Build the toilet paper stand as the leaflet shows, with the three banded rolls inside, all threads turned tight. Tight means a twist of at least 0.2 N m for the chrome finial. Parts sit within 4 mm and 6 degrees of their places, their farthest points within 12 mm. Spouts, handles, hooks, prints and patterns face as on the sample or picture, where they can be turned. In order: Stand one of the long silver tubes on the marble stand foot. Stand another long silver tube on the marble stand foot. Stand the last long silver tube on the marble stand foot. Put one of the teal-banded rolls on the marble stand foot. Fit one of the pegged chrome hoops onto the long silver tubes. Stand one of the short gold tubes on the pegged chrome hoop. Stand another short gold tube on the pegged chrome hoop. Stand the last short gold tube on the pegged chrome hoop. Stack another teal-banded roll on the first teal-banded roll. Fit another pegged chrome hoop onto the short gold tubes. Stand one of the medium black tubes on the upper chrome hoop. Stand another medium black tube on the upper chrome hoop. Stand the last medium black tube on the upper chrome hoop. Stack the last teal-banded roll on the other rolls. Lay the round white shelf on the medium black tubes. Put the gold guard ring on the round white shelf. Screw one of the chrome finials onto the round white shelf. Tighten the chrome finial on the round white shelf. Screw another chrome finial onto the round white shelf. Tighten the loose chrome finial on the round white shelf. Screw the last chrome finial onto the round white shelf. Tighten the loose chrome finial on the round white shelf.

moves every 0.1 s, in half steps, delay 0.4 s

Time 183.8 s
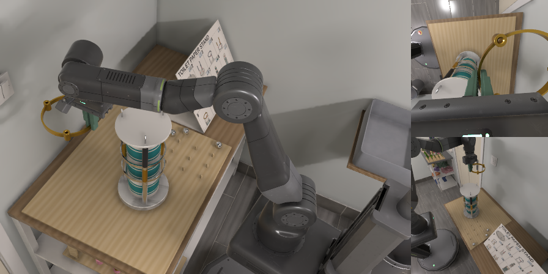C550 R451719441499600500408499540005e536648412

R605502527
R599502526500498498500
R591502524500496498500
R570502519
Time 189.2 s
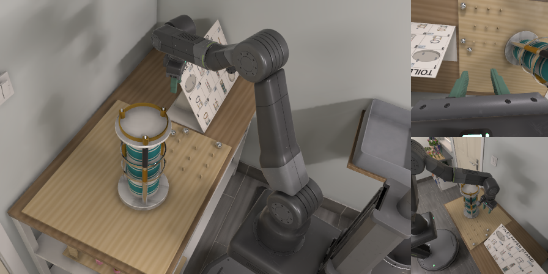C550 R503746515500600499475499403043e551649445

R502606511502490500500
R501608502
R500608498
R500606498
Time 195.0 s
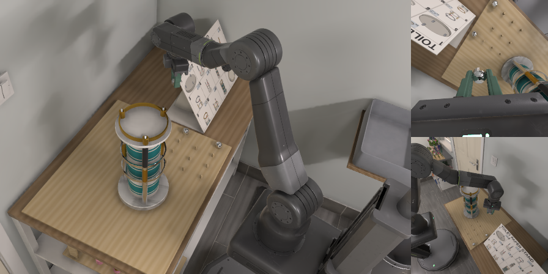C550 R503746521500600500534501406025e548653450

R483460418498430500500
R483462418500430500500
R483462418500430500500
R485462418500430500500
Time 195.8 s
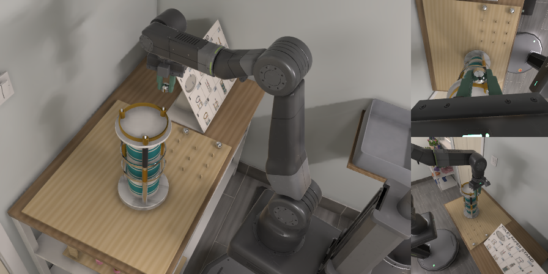C550 R495723486500600500598500482025e559640426

R483462418498430500500
R482464420500430500500
R484470420500430500500
R485480424500434500500
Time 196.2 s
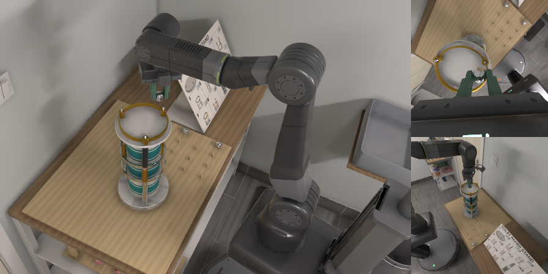C550 R492716471500600501596500529025e565637417

R488508438498446500500
R492536455498460500500
R495544476500478502500
R500538492500494502500
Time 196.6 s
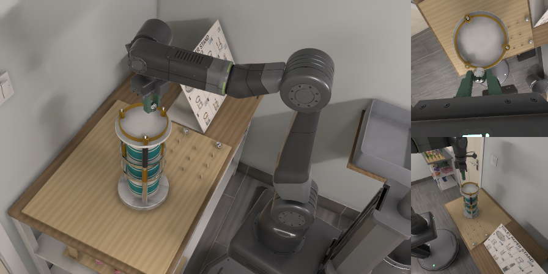C550 R487709453500600501567499574025e569635411

R502522499
hold
R502500500500500500500
hold
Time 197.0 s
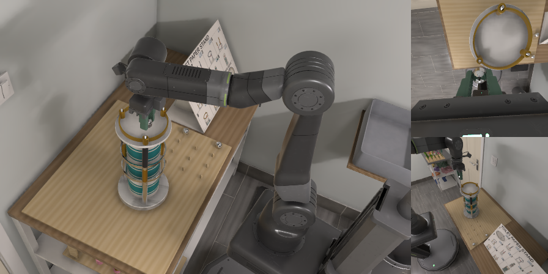C550 R485714442500600500541500591025e569635409

R502500500
R500514502
R497530503
R495542505
R497544505
R499536504
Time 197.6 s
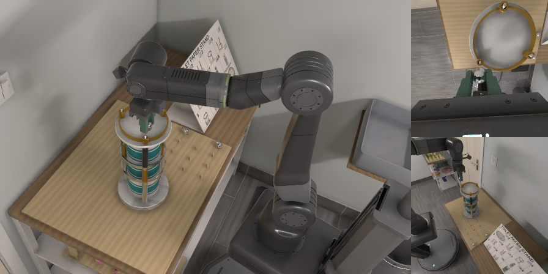C550 R485717442500600500540500591025e568635409

R500522502500504500500
R502510500500530500500
R502504500500560500500
R502502500500588500500
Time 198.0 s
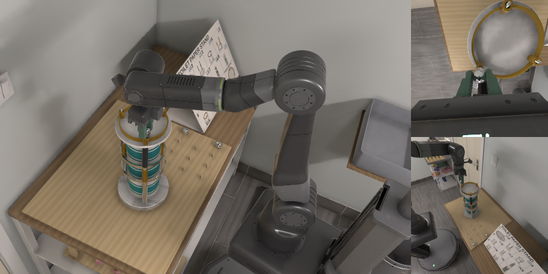C550 R484726443500600500541500591025e565636410

R502502500500608500500
R502502500500616500500
R502502500500618500500
R502502500500618500500
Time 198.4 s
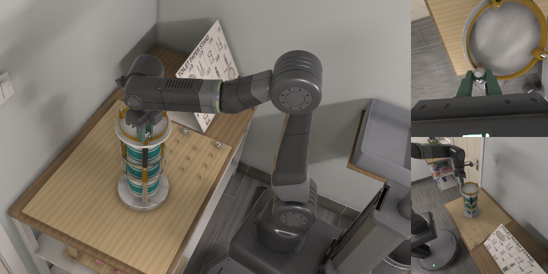C550 R484729444500600500554500584025e563636410

R502502500500618500500
R502504500500618500500
R504504501500618500500
R504502501500618500500
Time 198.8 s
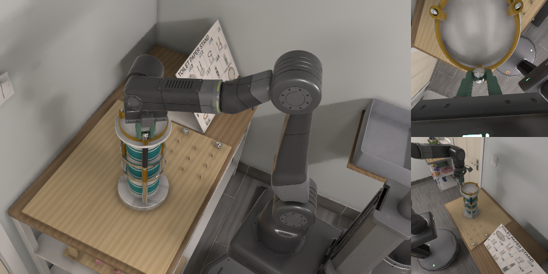C550 R484729444500600500598500519025e563636410

R504502501500618500500
R504502501500618500500
R504502501500618500500
R504502501500618500500
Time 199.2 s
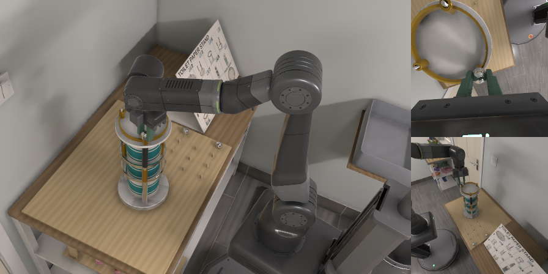C550 R484729444500600500569500428025e563636410

R504502501500618500500
R504504501500618500500
R504504501500618500500
R504502499500618500500
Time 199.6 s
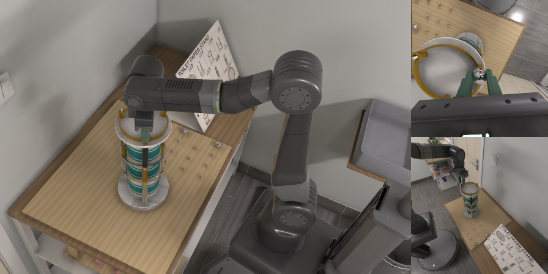C550 R484729444500600500499500400025e563636410

R502502499500618500500
R502502499500618500500
R502502499500618500500
R502502500500618502500
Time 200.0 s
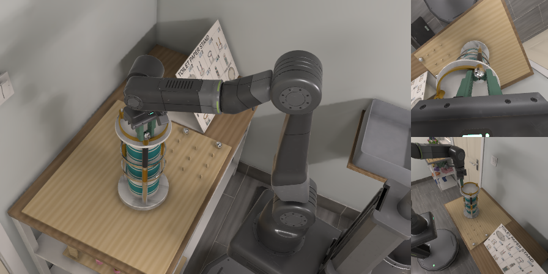C550 R484729444500600500415500447025e563636410

R502502500500616502500
R502502500500618500500
R502502500500616500500
R502502499500598500500
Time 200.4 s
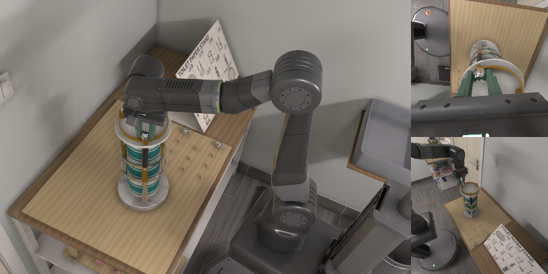C550 R484729444500600500405500532025e563636410

R502502499500576500500
R502502500500542500500
R502502500500514500500
hold
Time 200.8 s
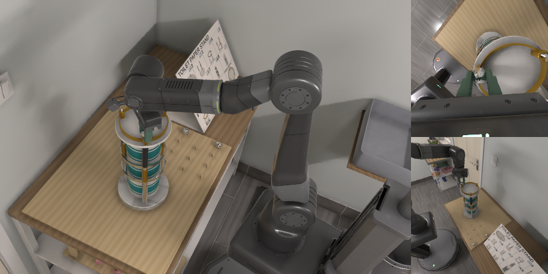C550 R484729444500600500464500593025e563636410

hold
R502500499
R502496499
hold
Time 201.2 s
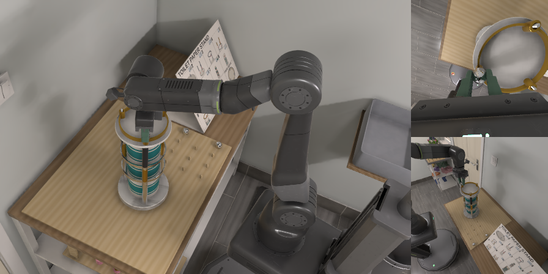C550 R484729444500600500498500600025e563636410

hold
R502496500500500500512
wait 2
R502496499
hold
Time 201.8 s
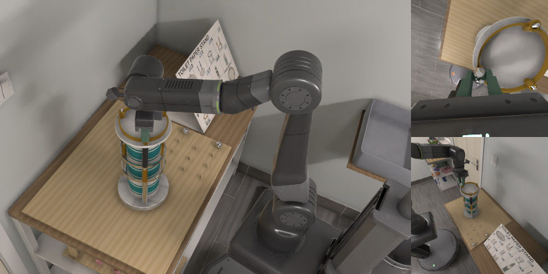C550 R484729444500600500499500600025e563636410

hold
R502502500500484500500
R502506500500456500500
R502506500500428500500
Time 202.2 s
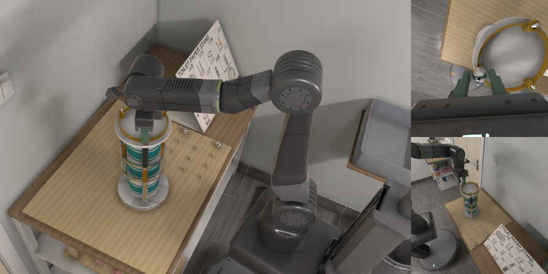C550 R484728443500600500499500600037e563636410

R502502500500402500500
R502500500500388500500
R502498500500384500500
R502498499500384500500
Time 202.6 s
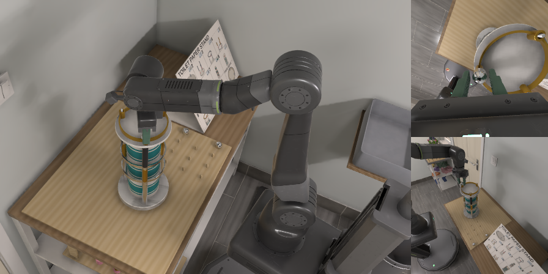C550 R484729444500600500476500597037e563636410

R502498499500384500500
R502500500500384500500
R502500500500384500500
R502500500500384500500
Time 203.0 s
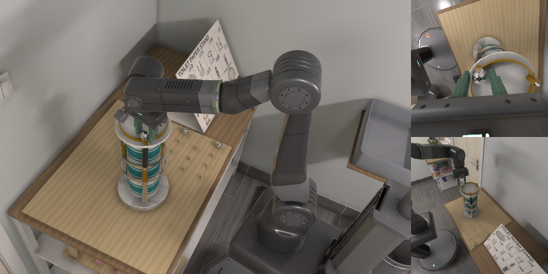C550 R484730444500600500417500556037e563636410

R502498499500382500500
R502498499500382500500
R502498500500384500500
R502500500502384500500
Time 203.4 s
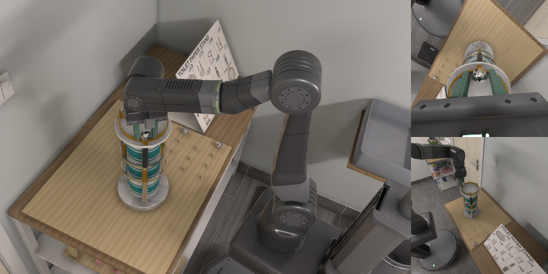C550 R484730444500600500408500461037e563636410

R502500500502384500500
R502498499500384500500
R502498500500384500500
R502500500500384500500
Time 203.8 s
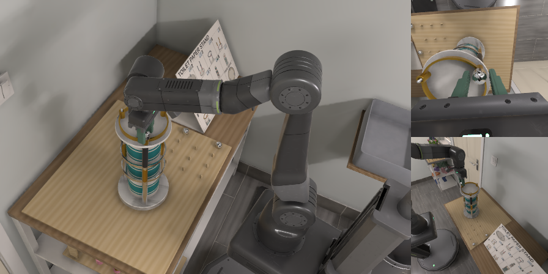C550 R484729444500600500461500408037e563636410

R502500500502384500500
R502498500502384500500
R502498499500382500500
R502498499500382500500
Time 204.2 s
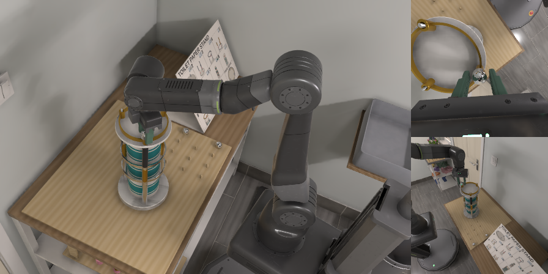C550 R484730444500600500556500417037e563636410

R502500500502384500500
R502500500502384500500
R502498500500384500500
R502498500500394500500
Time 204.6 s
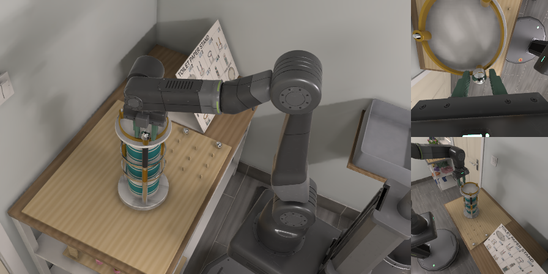C550 R484730444500600500600500492037e563636410

R502498499500412500500
R502500499500442500463
R502500500500474500500
hold
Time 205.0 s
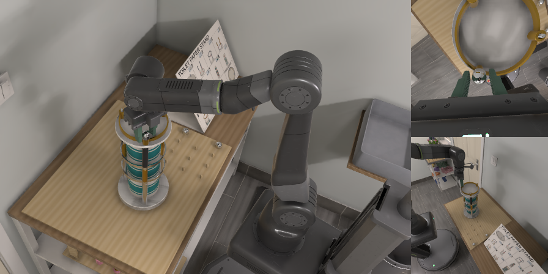C550 R484729444500600500570500571037e563636410

hold
hold
hold
R502498500500516500500
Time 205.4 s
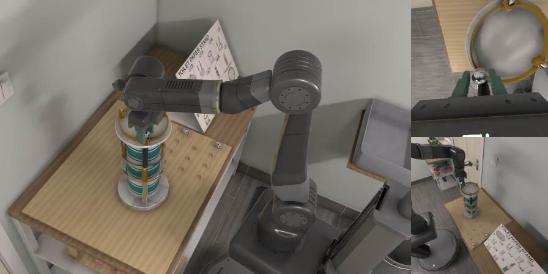C550 R484730444500600500541500591037e563636410

R502498500500544500500
R502498500500574500500
R502498500500600500500
R502498500500612500500
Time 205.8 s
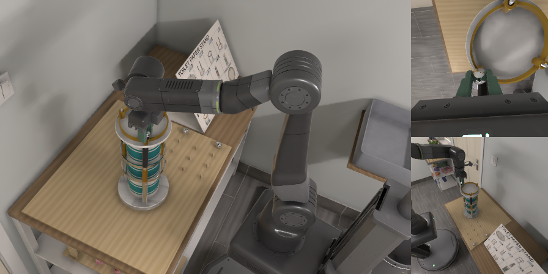C550 R484730444500600500542500591026e563636410

R502498499500616500500
R502498499500618500500
R502498500500618500500
R502498500500616500500
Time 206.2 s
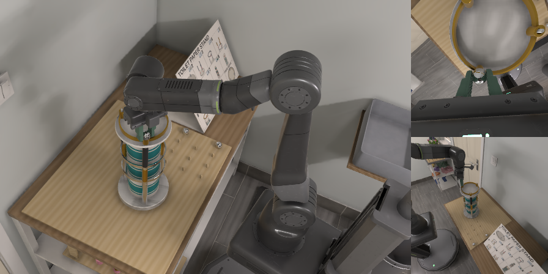C550 R484730444500600500587500549026e563636410

R502498500500616500500
R502498500500616500500
R502498500500616500500
R502498499500618500500
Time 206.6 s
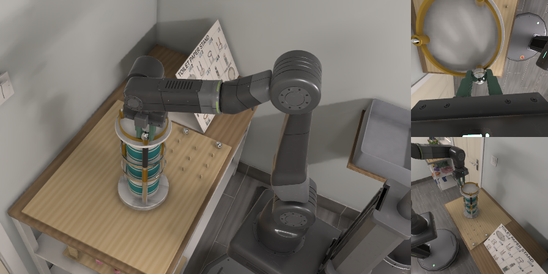C550 R484730444500600500597500474026e563636410

R502498499500618500500
R502498500500616500500
R502498500500616500500
R502498500500618500500
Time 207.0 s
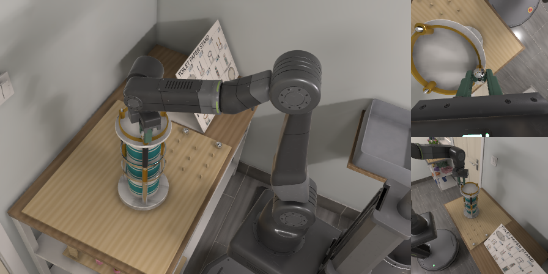C550 R484730444500600500531500405026e563636410

R502498499500618500500
R502498499500616500500
R502498500500616500500
R502498500500616502500
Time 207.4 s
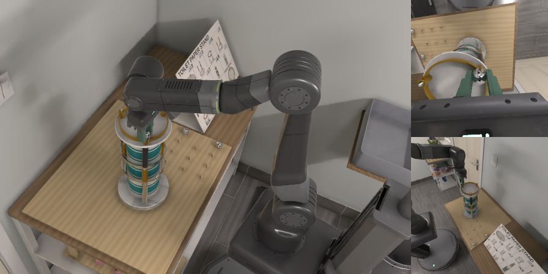C550 R484730444500600500446500416026e563636410

R502498499500616500500
R502498499500618500500
R502498500500618500500
R504498501500616500500
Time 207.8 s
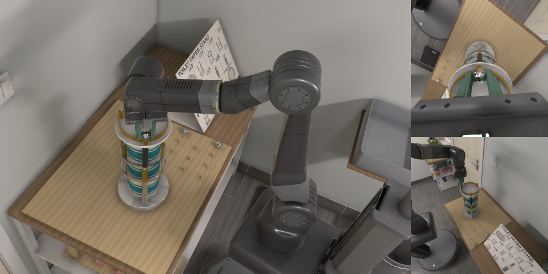C550 R484730444500600500401500489026e563636410

R504498501500616500500
R502498500500606500500
R502498500500588500500
R502498499500560500500
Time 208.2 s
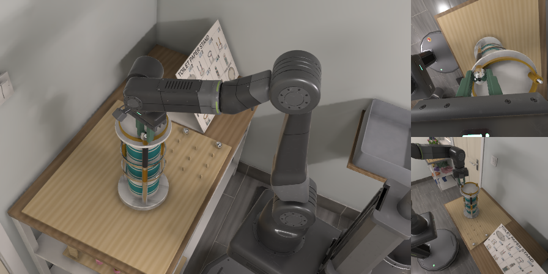C550 R484730444500600500429500570026e563636410

hold
R502498500500506500500
hold
hold
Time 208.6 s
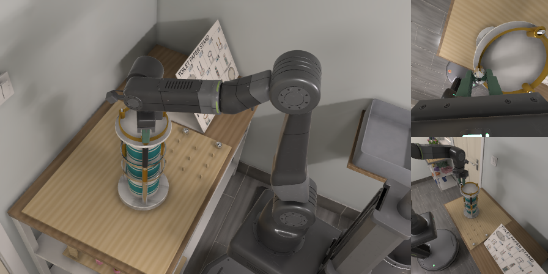C550 R484730444500600500488500599026e563636410

hold
hold
R504500501
hold
hold
R504500501500500500511
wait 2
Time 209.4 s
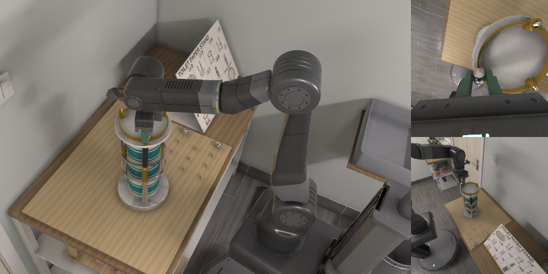C550 R484730444500600500500500600026e563636410

hold
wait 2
R502498500500494500500
R502498500500470500500
R502498499502442500500
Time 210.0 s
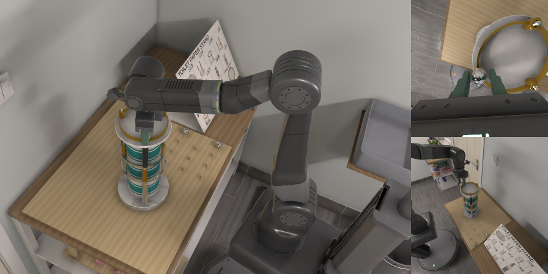C550 R484730444500600500500500600037e563636410

R502498499502414500500
R502498500500392500500
R502500500500384500500
R502500500500384500500
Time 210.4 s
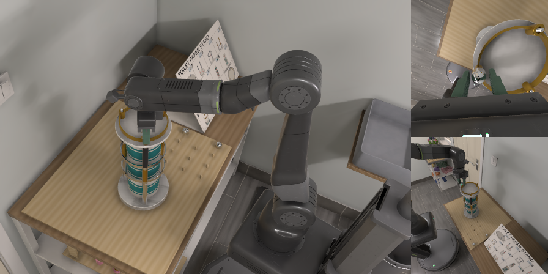C550 R484730444500600500484500599037e563636410

R502498499500384500500
R502498499500384500500
R502498500500384500500
R502500500500384500500
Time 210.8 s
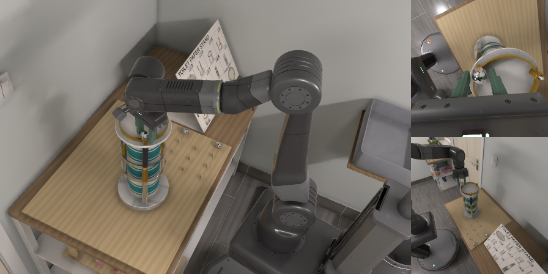C550 R484730444500600500418500557037e563636410

R502500500500382500500
R502498500502382500500
R502498500502384500500
R502500499500384498500
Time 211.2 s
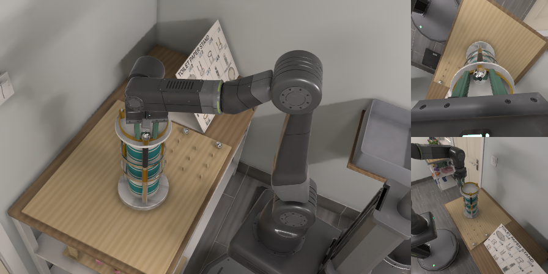C550 R484730444500600500404500473037e564636410

R502500499500384498500
R500498500500384500500
R502498500500382500500
R502500500500382500500
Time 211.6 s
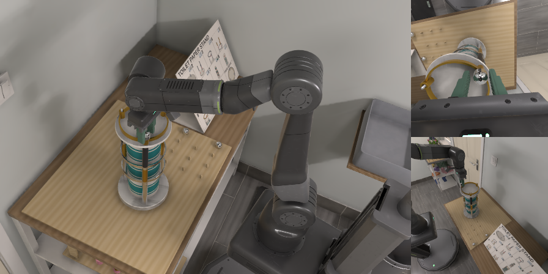C550 R484730444499600500451500413037e564636410

R502500499502384500500
R502498499502384500500
R502498499500384500500
R502498500500384500500
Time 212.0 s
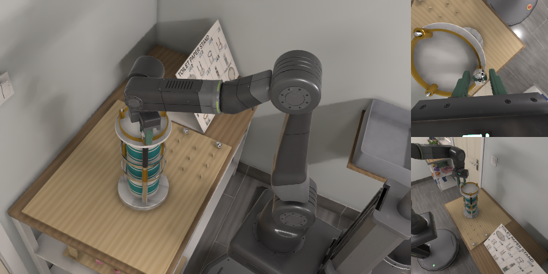C550 R484730444500600500537500407037e563636410

R502500500500384500500
R502500500500384500500
R502498500500382500500
R502498500500386500500
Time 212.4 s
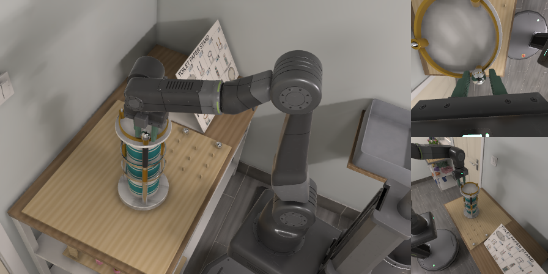C550 R484730444500600500598500480037e563636410

R502498500500404500500
R502500500500426500463
R502500499500458502500
R502500499500486502500
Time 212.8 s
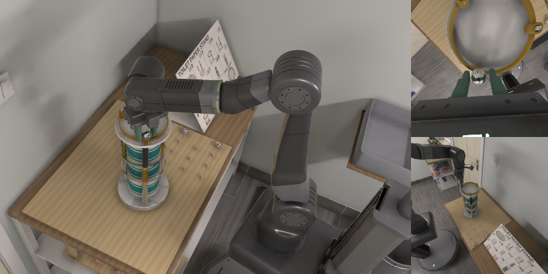C550 R484730444500600500577500564037e563636410

R502498500
hold
hold
R502498500502506500500
